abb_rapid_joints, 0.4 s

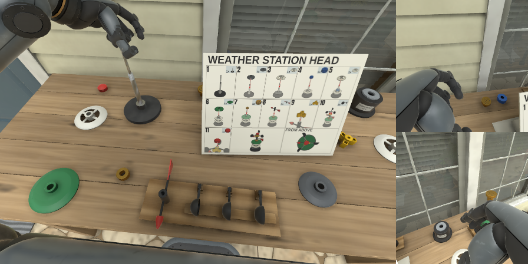R joints -43 75 77 114 93 -81 59, 397 -552 1123, 34 45 -82, 71 -70 -9, 96, tips 17 -13 122, 29 106 123, 6 107 125, -18 107 121. L joints 29 74 -2 135 79 -79 80, 511 176 1063, 2 -56 -83, -98 -17 9, 29, tips 17 -15 108, 27 -77 109, 6 -44 75, -13 -40 66. Torso joints 546. Base. Head 5 54. Camera 123 7 1291, 58 5 -81, 9 -100 0
T_ROB_R: MoveAbsJ [-43.4,74.7,77.3,114.2,93.3,-81.2,59.4], vmax, fine, tool0;
T_ROB_R: g_MoveTo 96.0;
T_ROB_R: Set_thumb [16.9,-12.8,121.9];
T_ROB_R: Set_index [29.1,106.0,123.5];
T_ROB_R: Set_middle [5.6,107.1,124.6];
T_ROB_R: Set_ring [-18.0,106.9,121.1];
T_ROB_L: MoveAbsJ [28.7,73.7,-1.5,135.2,78.7,-78.5,80.3], vmax, fine, tool0;
T_ROB_L: g_MoveTo 28.8;
T_ROB_L: Set_thumb [17.4,-15.1,107.7];
T_ROB_L: Set_index [26.8,-77.1,108.6];
T_ROB_L: Set_middle [5.6,-43.8,74.7];
T_ROB_L: Set_ring [-13.1,-40.3,66.5];
Set_torso [546.3];
Set_base [0.0,0.0,0.0];
Set_head [5.1,54.3];

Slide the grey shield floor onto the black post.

T_ROB_R: MoveAbsJ [-43.4,74.7,77.3,114.1,93.4,-81.2,59.3], vmax, fine, tool0;
T_ROB_R: Set_thumb [16.8,-12.7,121.9];
T_ROB_R: Set_index [29.1,105.9,123.5];
T_ROB_R: Set_middle [5.6,107.0,124.6];
T_ROB_R: Set_ring [-18.0,106.8,121.1];
T_ROB_L: MoveAbsJ [42.1,66.7,-18.2,138.8,74.2,-77.8,84.6], vmax, fine, tool0;
T_ROB_L: g_MoveTo 29.0;
T_ROB_L: Set_thumb [17.3,-14.7,108.0];
T_ROB_L: Set_index [27.4,-77.3,108.5];
T_ROB_L: Set_middle [5.6,-43.8,74.9];
T_ROB_L: Set_ring [-13.1,-40.3,66.6];
